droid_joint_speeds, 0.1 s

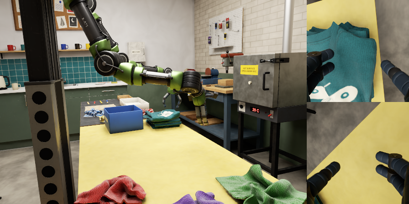R joints 17 17 65 63 -71 80, 640 -247 964, 31 25 -92, -40 -84 -36, 56, tips 0 -37 146, 12 36 147, -12 36 147. L joints 15 24 55 13 -52 153, 610 347 914, -18 2 -98, 98 -12 -18, 74, tips 0 46 146, 12 -45 147, -12 -45 146. Torso joints 836. Base. Camera 270 -1244 1227, 13 98 -17, 99 -14 -4

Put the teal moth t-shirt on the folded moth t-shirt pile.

[0.00, 0.00, 0.00, 0.00, 0.00, 0.00, 0.56, 0.000, 0.000, 0.000, 0.000, 0.000, 0.000, 0.000, 0.000, 0.000, 0.02, 0.05, -0.25, 0.06, 0.27, -0.03, 0.46, 0.000, 0.052, 0.005, 0.000, -0.031, 0.000, 0.000, -0.033, 0.005, 0.000, 0.000, 0.000, 0.00]
